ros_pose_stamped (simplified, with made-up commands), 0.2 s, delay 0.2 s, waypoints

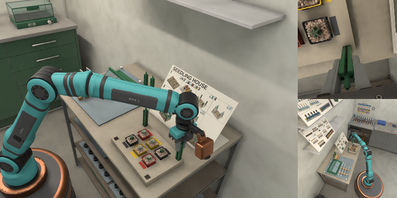R 544 -714 112, 0 -1 -100, 98 -18 0, 20. Base. Camera -60 -1062 865, 60 54 -60, 69 -72 4
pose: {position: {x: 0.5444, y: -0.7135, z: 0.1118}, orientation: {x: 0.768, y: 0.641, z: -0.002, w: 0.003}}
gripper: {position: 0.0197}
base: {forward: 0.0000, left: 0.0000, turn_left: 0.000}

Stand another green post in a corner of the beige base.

pose: {position: {x: 0.5445, y: -0.7139, z: 0.1072}, orientation: {x: 0.768, y: 0.641, z: -0.003, w: 0.006}}
gripper: {position: 0.0000}
base: {forward: -0.0001, left: 0.0004, turn_left: 0.000}
